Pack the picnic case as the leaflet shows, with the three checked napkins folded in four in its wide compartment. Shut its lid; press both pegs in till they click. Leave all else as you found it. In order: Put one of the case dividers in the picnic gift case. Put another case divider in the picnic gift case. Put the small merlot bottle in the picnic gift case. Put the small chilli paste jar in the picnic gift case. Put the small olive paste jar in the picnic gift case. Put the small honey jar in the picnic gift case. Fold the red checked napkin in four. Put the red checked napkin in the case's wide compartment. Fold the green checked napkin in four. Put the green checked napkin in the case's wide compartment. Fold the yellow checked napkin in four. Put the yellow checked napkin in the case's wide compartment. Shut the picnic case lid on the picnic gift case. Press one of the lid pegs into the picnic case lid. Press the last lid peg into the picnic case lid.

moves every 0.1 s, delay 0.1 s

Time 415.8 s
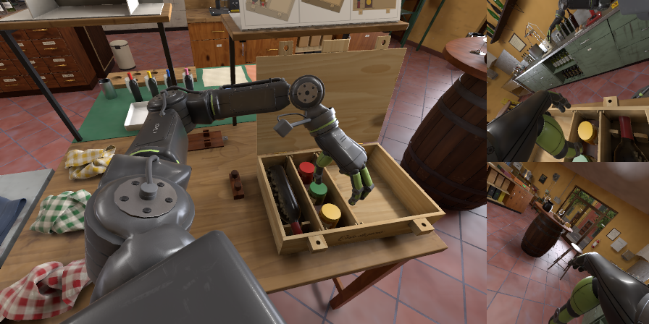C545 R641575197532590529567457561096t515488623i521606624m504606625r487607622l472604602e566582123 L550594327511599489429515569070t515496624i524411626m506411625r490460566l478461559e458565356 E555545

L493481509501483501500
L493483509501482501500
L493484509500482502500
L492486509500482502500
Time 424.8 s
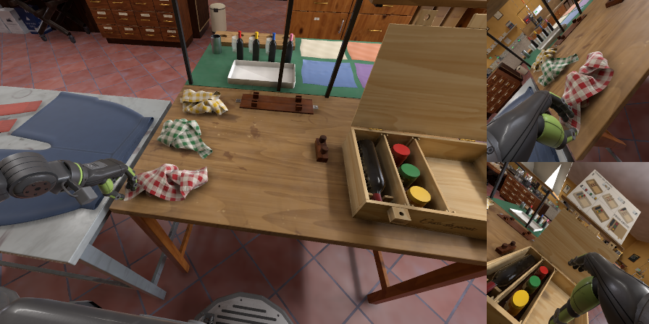C550 R621574313501590543501457590096t515488623i521606624m504606625r487607622l472604602e624581207 L418625329500600500457500410018t515469624i524436625m506437625r490460567l478461560e366546251 E508550

hold
L500500500
L500501500
L500502500
L500503501
L500503501
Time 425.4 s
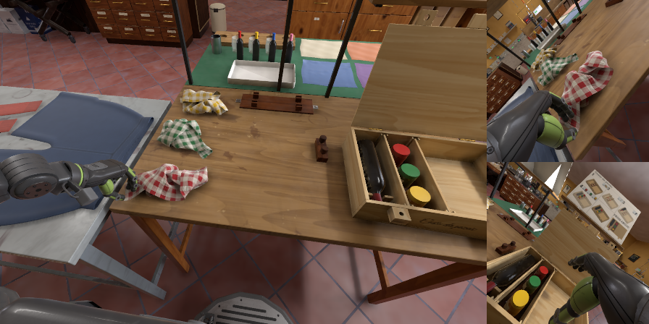C550 R621574313501590543501457590096t515488623i521606624m504606625r487607622l472604602e624581208 L418625329500600500457500410018t515469624i524436625m506437625r490460567l478461560e366546251 E508550

L500502500
L500502500
L500502500
L500502500
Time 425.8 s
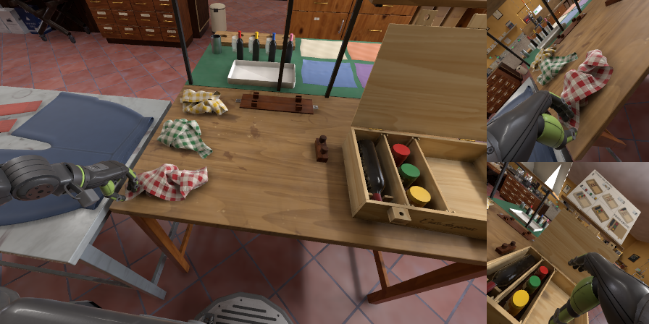C550 R621574313501590543501457590096t515488623i521606624m504606625r487607622l472604602e624581207 L418627329500600500457500410018t515469624i524436625m506437625r490460567l478461560e366546252 E508550

hold
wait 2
Lt500495500i500504500m500504500
hold
Lt500495500i500504500m500505500
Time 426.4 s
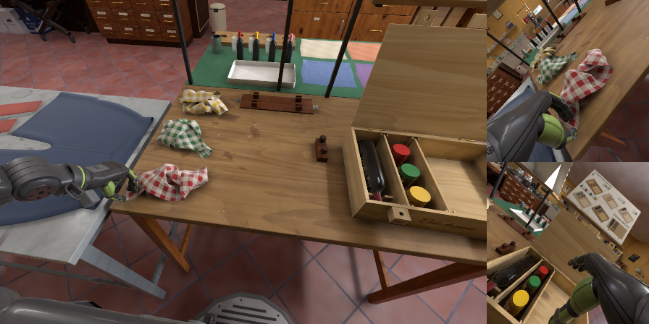C550 R621574313501590543501457590096t515488623i521606624m504606625r487607622l472604602e624581207 L418627329500600500457500410016t515469624i524437625m506437625r490460567l478461560e366547252 E508550

Lt500496500i500504500m500505500
Lt500496500i500504500m500505500
Lt500496500i500504500m500505500
Lt500496500i500504500m500505500
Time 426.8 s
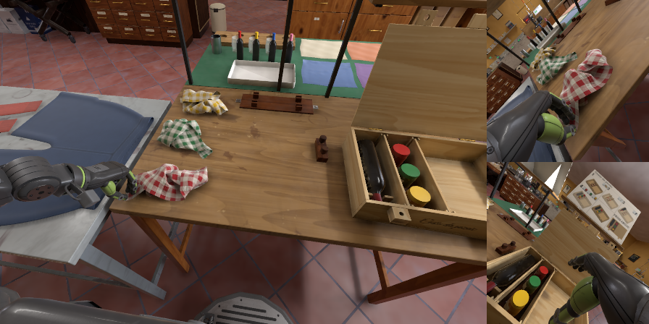C550 R621574313501590543501457590096t515488623i521606624m504606625r487607622l472604602e624581207 L418627329500600500457500410004t515463624i524443625m506444625r490460567l478461560e366547252 E508550

L500501501t500496500i500504500m500505500
L500502501t500495500i500505500m500505500
L500502500t500495500i500505500m500505500
L500502500t500495499i500505499
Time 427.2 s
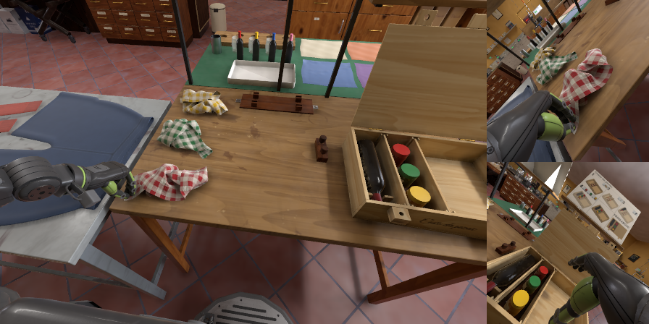C550 R621574313501590543501457590096t515488623i521606624m504606625r487607622l472604602e624581207 L418628329500600500457500410000t515459625i524447625m506449626r490460567l478461560e366547252 E508550

L500502500t500494498i499503499m500503498
Lt501483494i498507497m499509495r500500498l501500498
L500501500t503471487i496513495m498514492r500500497
L500501501t504464481i495517492m497518489r500500497l501500497
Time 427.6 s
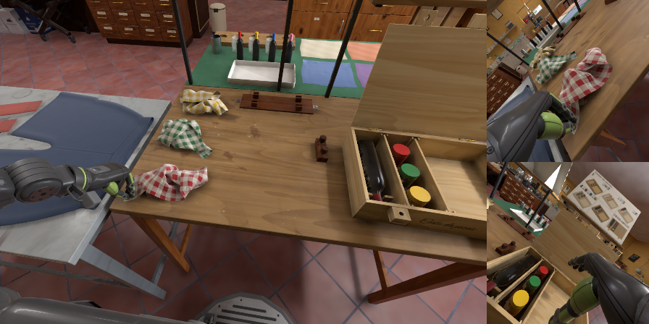C550 R621574313501590543501457590096t515488623i521606624m504606625r487607622l472604602e624581208 L418628329500600500457500410000t516458625i524450625m507451626r490460566l479461560e366547252 E508550

L500502501r500500497
L500502500t504466482i494517492r500500497l500500497
Lr500500497
Lr500500497l500500498
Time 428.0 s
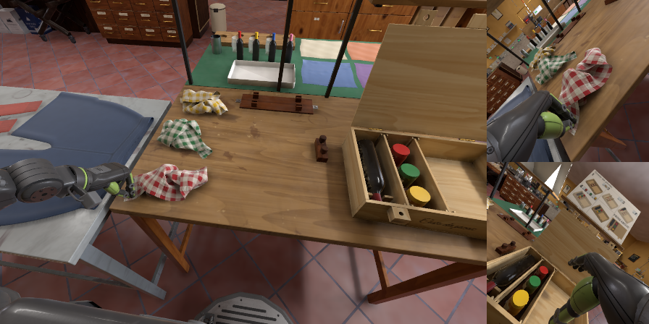C550 R621574313501590543501457590096t515488623i521606624m504606625r487607622l472604602e624581208 L418629329500600501457501410000t515454624i523450625m506453625r490460562l479461556e366547253 E508550

Lr500500497l500499498
Ll500499498
Lr500499498l500499498
Ll500499498
L500499501r499499498
Lr499499499
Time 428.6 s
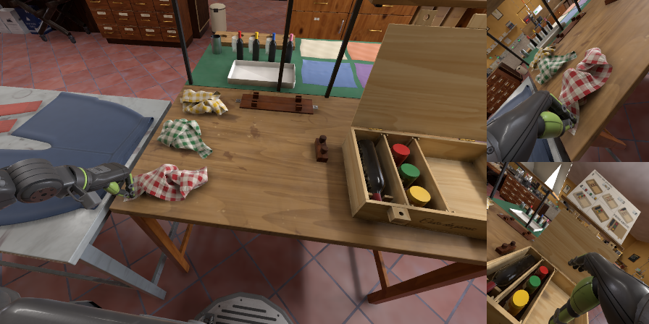C550 R621574313501590543501457590096t515488623i521606624m504606625r487607622l472604602e624581208 L418629329500600500457500410000t515453624i524450626m506453625r491459558l478459552e366547253 E508550

L500497501l500499499
L500493500r500498499
L500490500
L500489500
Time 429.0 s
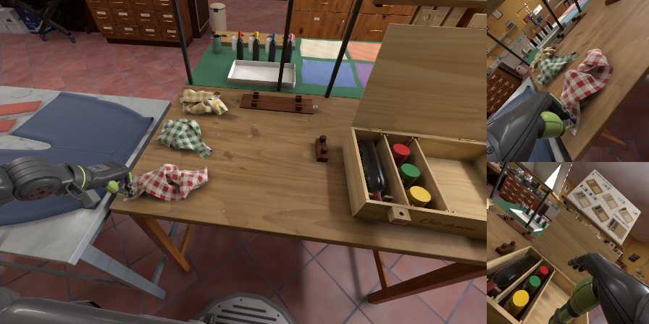C550 R621574313501590543501457590096t515488623i521606624m504606625r487607622l472604602e624581207 L418627329500600500457500410000t515453624i524450626m506453625r490458556l478458551e366547252 E508550

L500491500
L500494500t500503501i500500499m500497501
L500496500t500503500i500500499m500496500r500501504l501502503
Lt499503500i500499500m500496501r500502506l501502506
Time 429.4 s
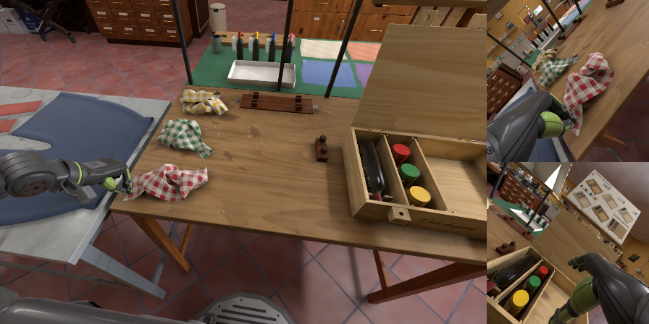C550 R621574313501590543501457590096t515488623i521606624m504606625r487607622l472604602e624581208 L418623329500600500457500410000t516455625i524449626m506451626r490457556l478458551e366546251 E508550

Lt500496497i499503499m499501499l501502505
Lr500500499l500499500
Lt500498498i500503499m500501499r500499499l500500499
L499500501500498500500t500498499m499500500
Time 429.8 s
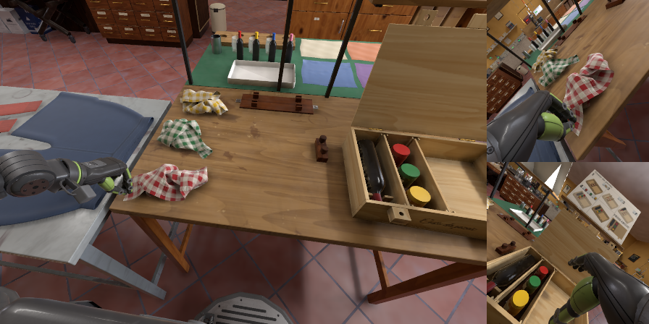C550 R621574313501590543501457590096t515488623i521606624m504606625r487607622l472604602e624581207 L418623329500600500457500410000t516456623i524448626m505451625r490459560l479459555e366545251 E508550

L498498502499493500500t500503500i500497500m500495501r500500502l500501501
L498496503499489500500t499511501i501490501m500487502r500502503l500500502
L499497503t500516501i500489500m500483502r500501505l500500502
L500499501500498500500i500488500m501488500
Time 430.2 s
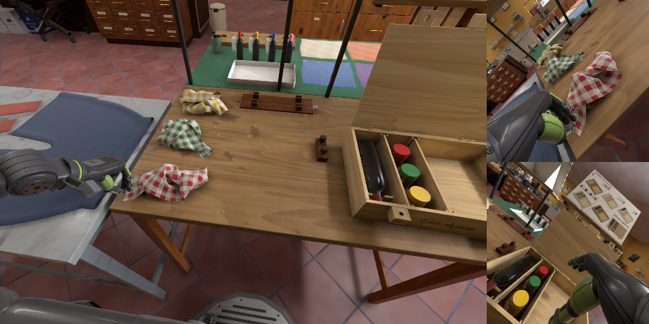C550 R621574313501590543501457590096t515488623i521606624m504606625r487607622l472604602e624581207 L417622330500600499467499406005t515462624i525443626m505442626r490460562l478460556e366546251 E508550

Li499493500r500500502l500500502
Lt500503500i499496500r500500501
Lt500501500m501500499
L500499501l501500501
hold
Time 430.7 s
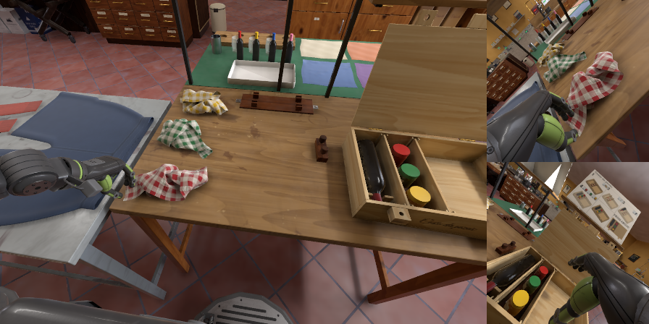C550 R621574313501590543501457590096t515488623i521606624m504606625r487607622l472604602e624581207 L417622330500600499467499405024t516473624i524434626m506434625r490460566l478460558e366546251 E508550

hold
L500500500l500501501
L500504500
L500507500
L500509500
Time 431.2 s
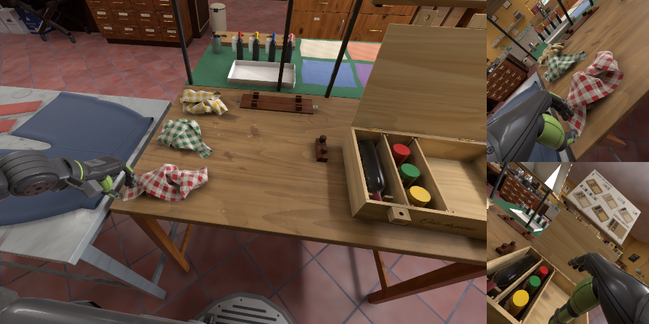C550 R621574313501590543501457590096t515488623i521606624m504606625r487607622l472604602e624581208 L417623330500600499467499405024t516473624i524434626m507434625r490460566l479461560e366546251 E508550

L500509500
hold
hold
hold
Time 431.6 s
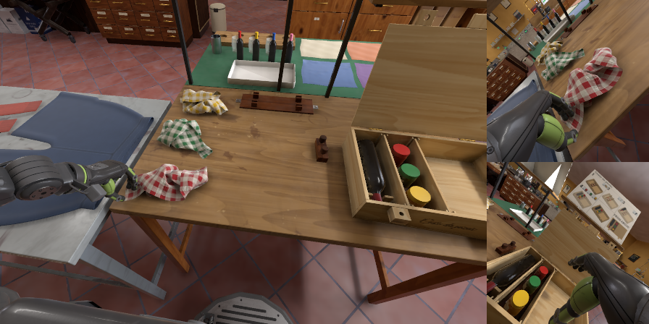C550 R621574313501590543501457590096t515488623i521606624m504606625r487607622l472604602e624581207 L417626330500600499467499405024t516473624i524434626m507434625r490460566l479461560e366547252 E508550

L500500501
L500502501
hold
L500502500
L500503500
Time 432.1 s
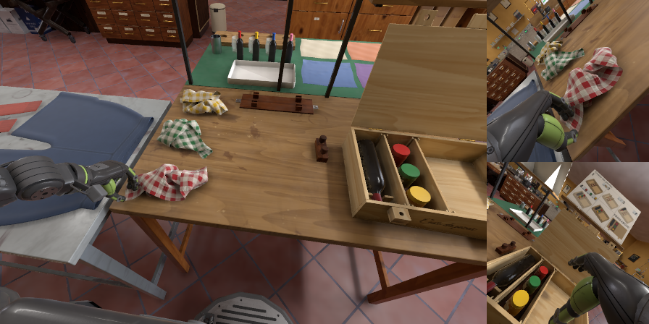C550 R621574313501590543501457590096t515488623i521606624m504606625r487607622l472604602e624581207 L417627330500600499467499405024t516473624i524434626m507434625r490460566l479461560e366547253 E508550

L500503500
L499502500
L499502500
L500503500
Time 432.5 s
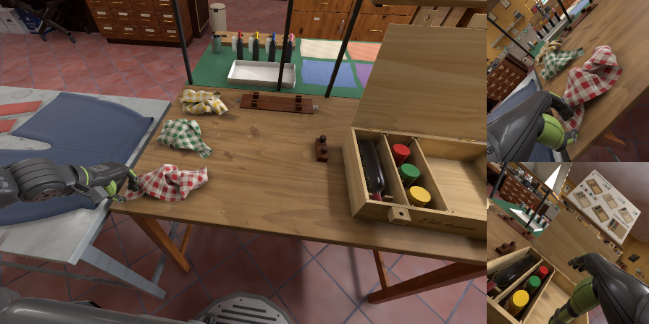C550 R621574313501590543501457590096t515488623i521606624m504606625r487607622l472604602e624581207 L417628330500600499467500406024t516473624i524434626m507434625r490460566l479461560e366548253 E508550

L500500500
hold
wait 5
Li499500499
L500502501
